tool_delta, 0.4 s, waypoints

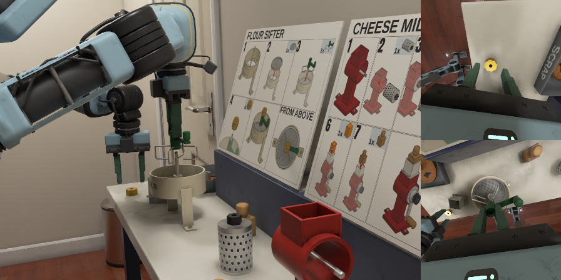R -86 188 1123, 0 100 1, 32 1 -95, 20. L -225 342 1334, -1 100 1, 100 1 7, 48. Base. Camera 388, -1 19 98, 100 5 0

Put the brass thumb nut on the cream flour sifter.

R500500520500500500480 L500498526 B499500500
